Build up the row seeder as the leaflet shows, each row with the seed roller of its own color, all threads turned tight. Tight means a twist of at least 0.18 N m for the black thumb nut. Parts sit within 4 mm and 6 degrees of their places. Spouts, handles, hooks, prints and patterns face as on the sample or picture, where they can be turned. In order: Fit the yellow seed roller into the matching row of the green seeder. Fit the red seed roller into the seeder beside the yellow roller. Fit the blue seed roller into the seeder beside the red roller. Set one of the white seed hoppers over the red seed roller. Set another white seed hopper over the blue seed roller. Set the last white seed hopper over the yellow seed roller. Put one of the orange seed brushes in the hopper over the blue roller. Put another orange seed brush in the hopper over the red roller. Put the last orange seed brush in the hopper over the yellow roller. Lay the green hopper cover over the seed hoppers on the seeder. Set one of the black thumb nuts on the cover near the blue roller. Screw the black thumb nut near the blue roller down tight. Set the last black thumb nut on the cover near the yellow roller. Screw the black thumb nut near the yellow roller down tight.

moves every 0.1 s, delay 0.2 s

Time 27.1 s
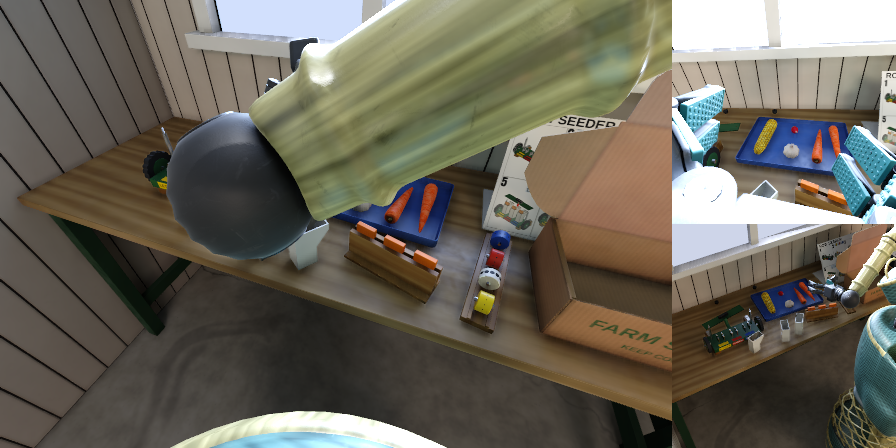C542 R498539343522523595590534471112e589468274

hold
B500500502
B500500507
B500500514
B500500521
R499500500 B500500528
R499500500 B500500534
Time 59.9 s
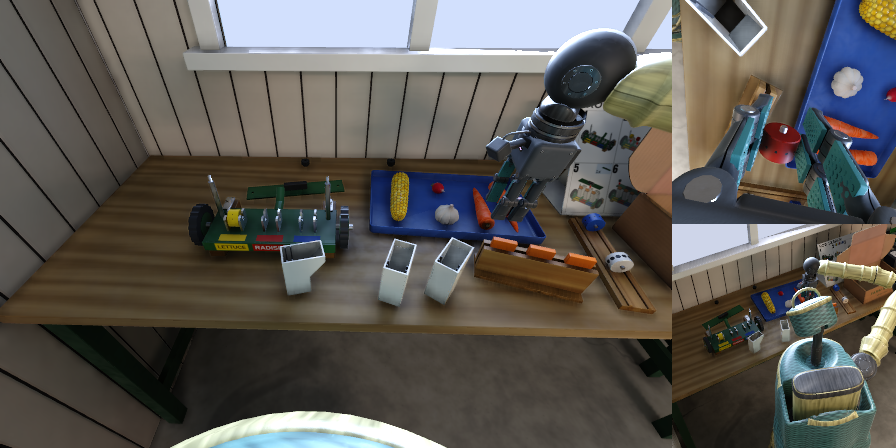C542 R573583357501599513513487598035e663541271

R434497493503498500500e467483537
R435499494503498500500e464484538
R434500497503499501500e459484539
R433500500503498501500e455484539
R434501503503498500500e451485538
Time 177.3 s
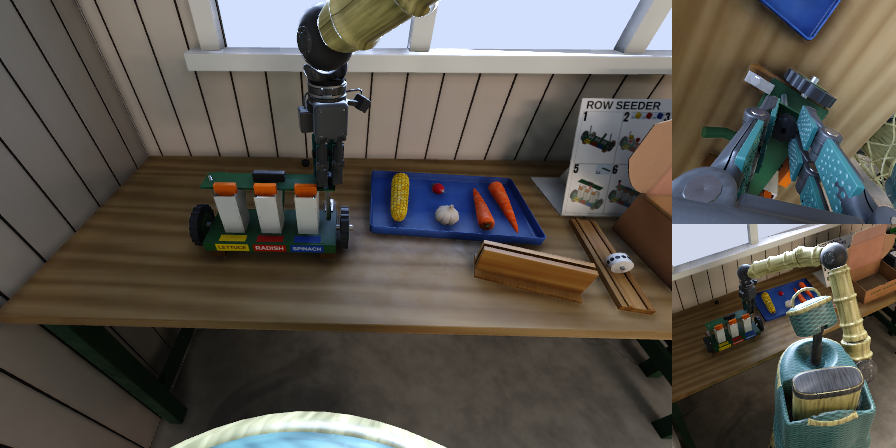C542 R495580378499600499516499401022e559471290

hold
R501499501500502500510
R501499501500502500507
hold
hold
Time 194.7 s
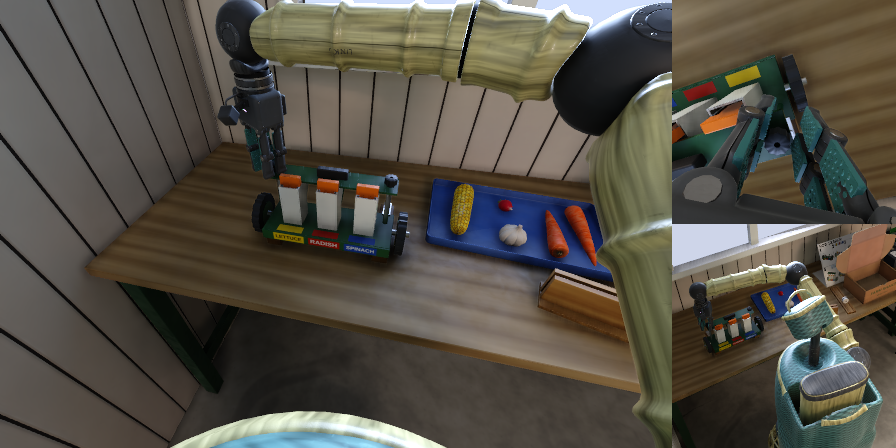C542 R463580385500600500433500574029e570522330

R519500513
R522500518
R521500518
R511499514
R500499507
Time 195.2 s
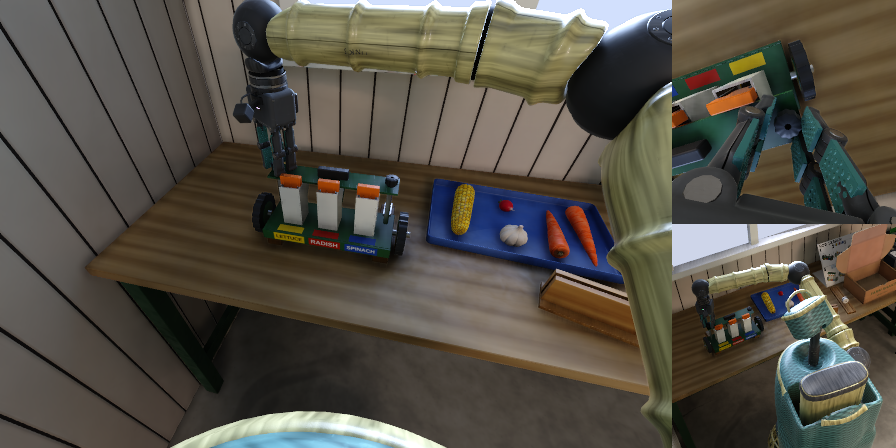C542 R469580389500600500433500574029e575523330

R487500496
R482500488
R485500489
hold
hold
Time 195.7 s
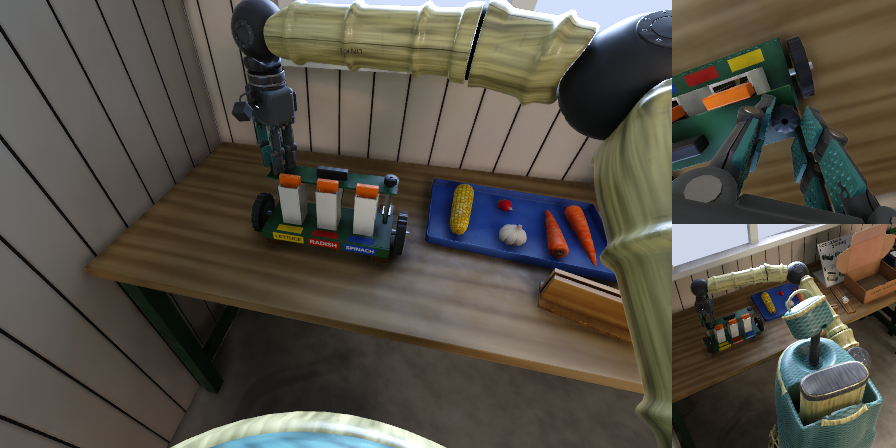C542 R468580390501600500433501574030e573523330

hold
R488500492e494495499
R482501485
R486501485
R497500491
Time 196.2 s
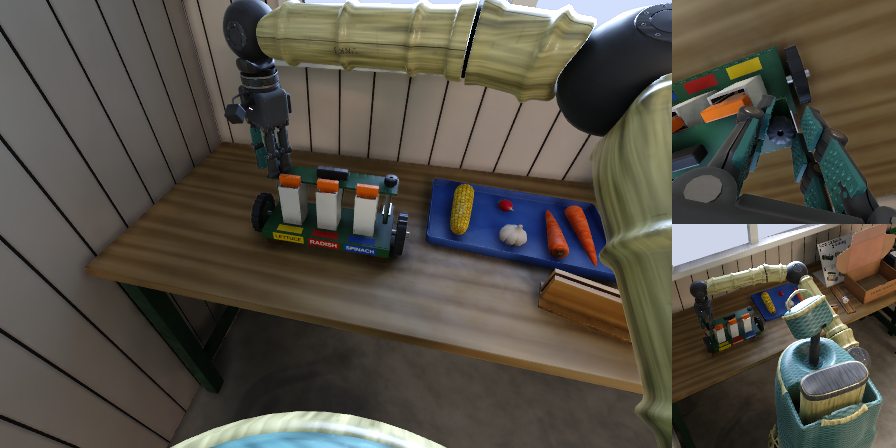C542 R465580387500600500433500574029e571522330

R511500503
R519499513
R520500517
R517500514
R507500511
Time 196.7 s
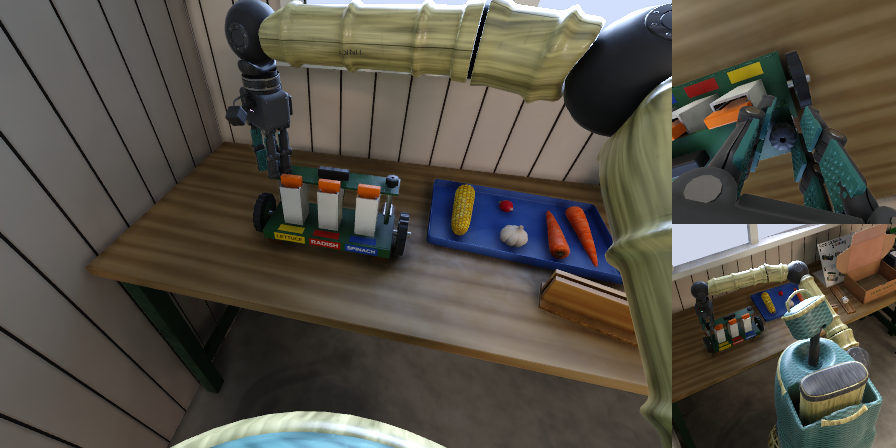C542 R468580388499600500433500574029e573522330

R502500510
R494500500
R488500492
R489500491
R495500494500497500500
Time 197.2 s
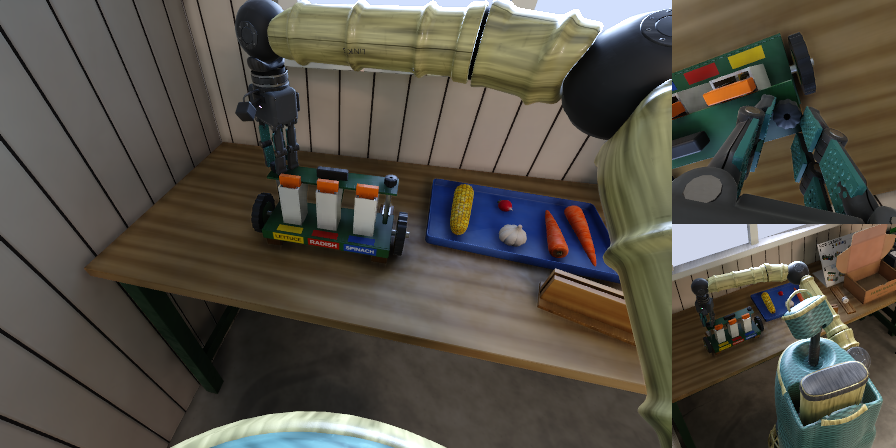C542 R469580391500600500433500574029e573523330

R498500497500481501500
R499500498500465501500
R500500499500457500500
R500500500500455500500
R500501500500454500500
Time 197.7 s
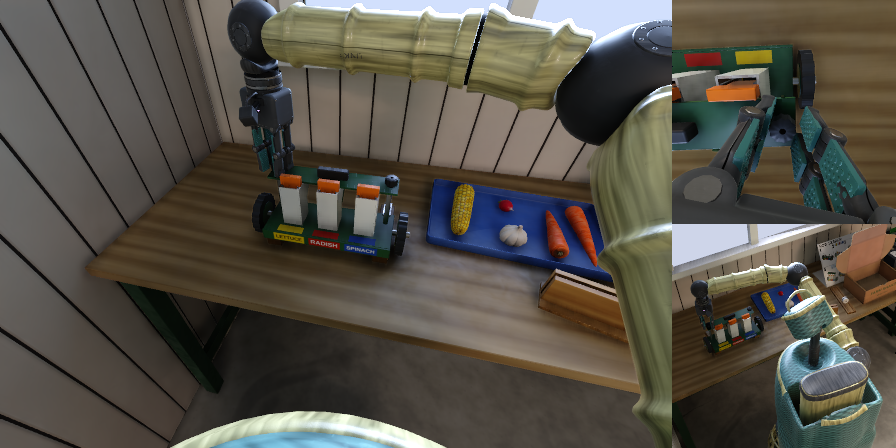C542 R467580388500600500415500553029e573525331

R500500500501455500500
R500500499501456500500
R500499499500455500500
R500500500500455499500
R499500501500458500500
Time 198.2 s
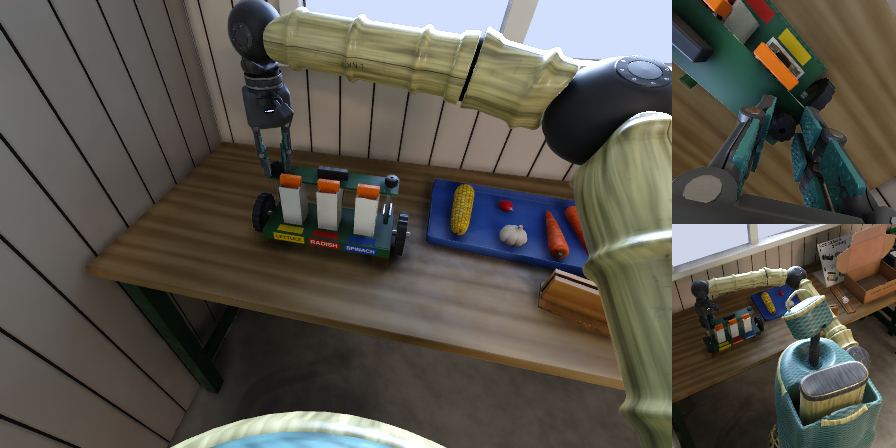C542 R467580388500600500407500464028e575533334

R499500500500474500500
R500500500500490500500
hold
R500500499500500500486
hold
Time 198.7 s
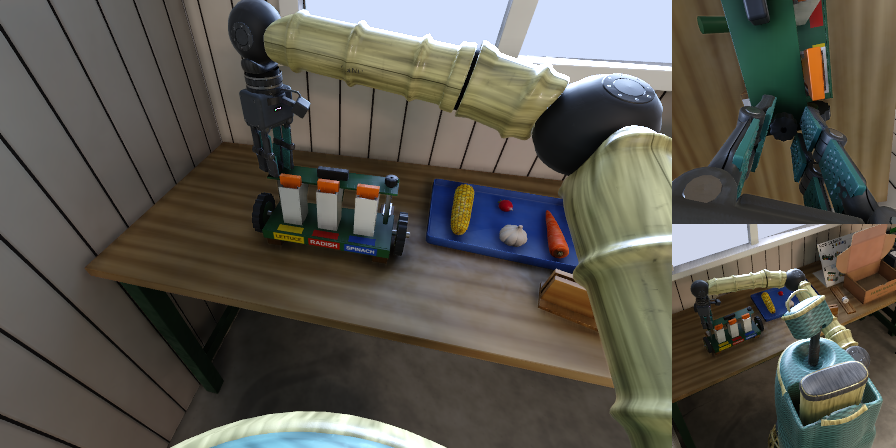C542 R467580389500600500435500424029e575538336

hold
hold
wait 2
R499500499500522500500
R499500499500544500500
R499500499500552500500
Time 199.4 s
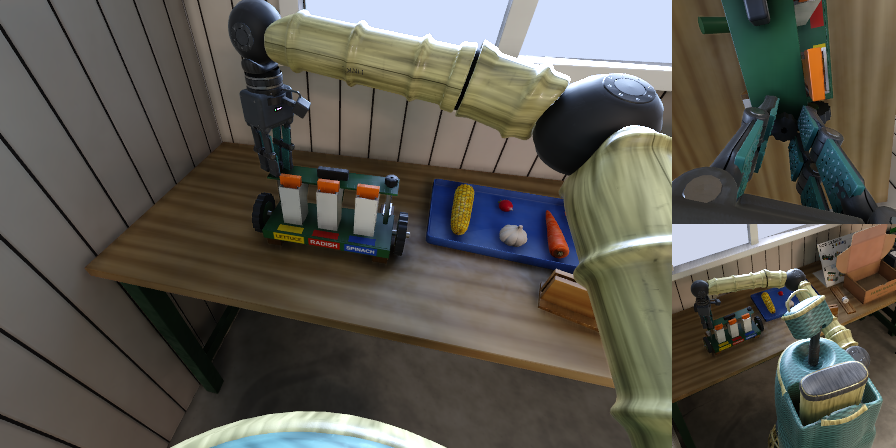C542 R468580389500600500435500424023e575538335

R499500499500553500500
R499500499500553500500
R499500499500553500500
R499500499500554500500
R499500499500554500500
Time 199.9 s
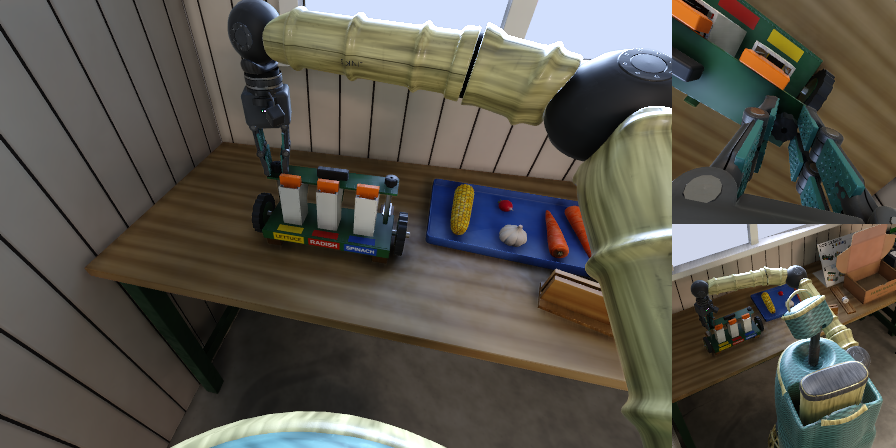C542 R468580389500600500400500492023e574531333

R499500499500554501500e496479491
R499500499500553501500
R499500499500554501500
R498500499500554501500
R499500500500554500500
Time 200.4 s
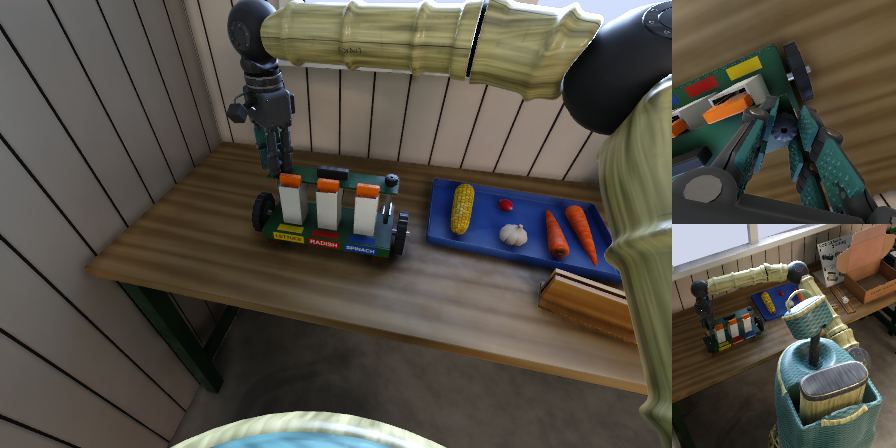C542 R468580389500600500437500578023e572520329

R499500500500554500500
R499500500500555500500
R499499500500555500500
R499499500500555500500e488475486
R499499500500555501500
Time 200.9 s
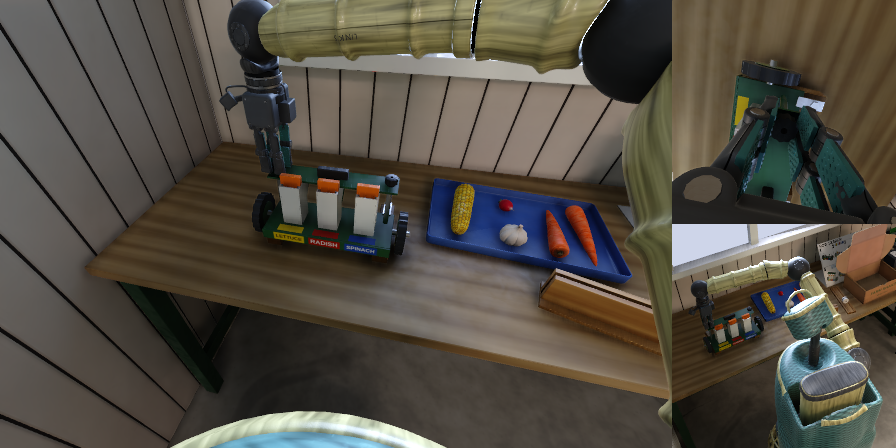C542 R468580389500600500537500593022e569510324

R499499500500555501500
R499499500500556500500
R499499500500555500500e480475482
R499499500500555500500
R499499500500555500500
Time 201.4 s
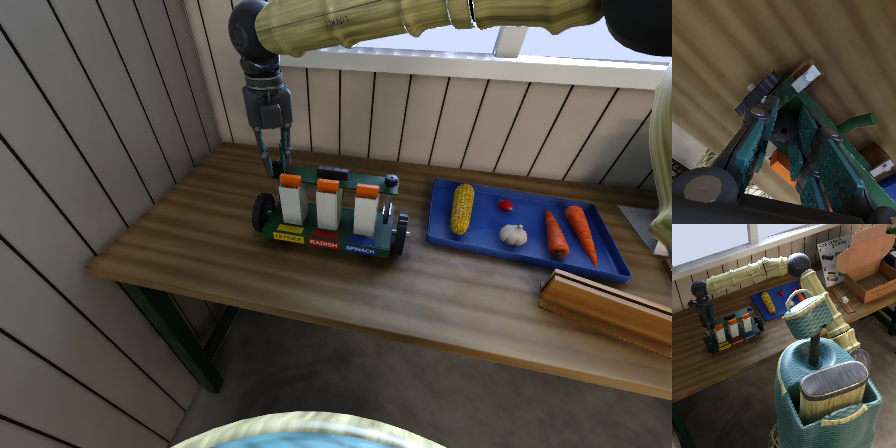C542 R467580388500600500598500521023e562499317

R499499500500555500500
R499499500500554500500
R500499500500550500500e474480481
R500499500500533500500
R500499500500515500500
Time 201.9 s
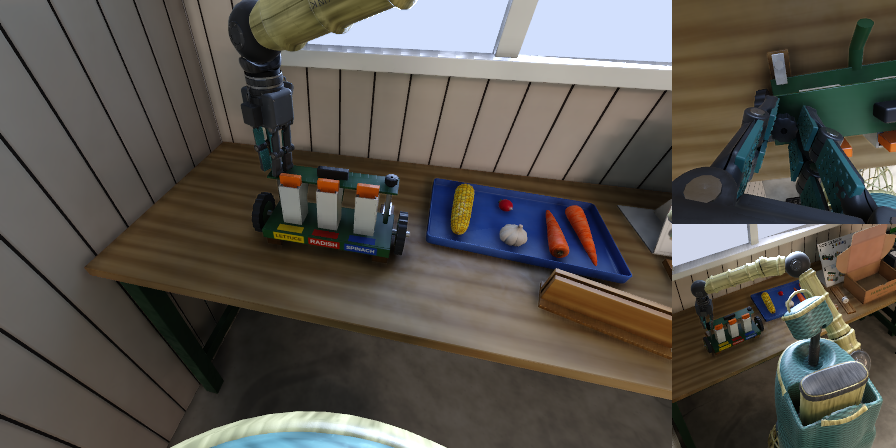C542 R467580388500600500579500438023e551488309

hold
hold
R500499500500520500500e499499499
R500499500500539500490e500500501
R499499500500547500500e498499499
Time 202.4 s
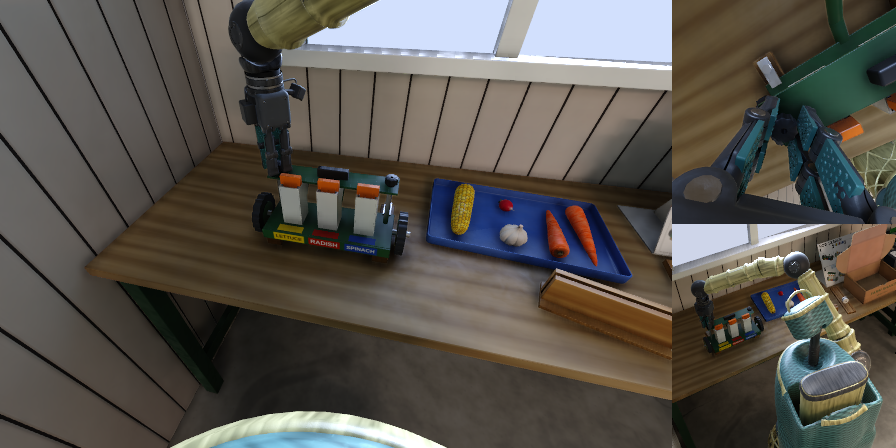C542 R468580388500600500550500414022e547484305

R499499500500547500500e498499499
R500499500500542500500
R500499500500528500490e493496495
hold
hold
